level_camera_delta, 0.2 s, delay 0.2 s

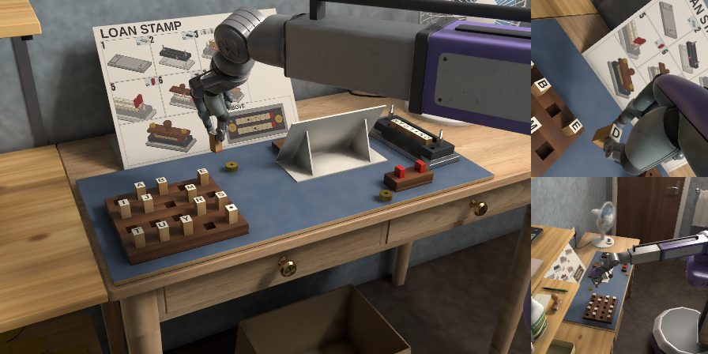R -86 429 907, 13 99 8, -63 2 78, 0, tips 15 34 122, 16 62 122, 7 32 71, -8 29 65, -17 31 57. Base. Camera 566, 1 50 87, 100 -1 0

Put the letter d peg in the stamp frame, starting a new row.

R596467534499466496501t501513495i501487497m500500499r500500498l501499502 B500500500
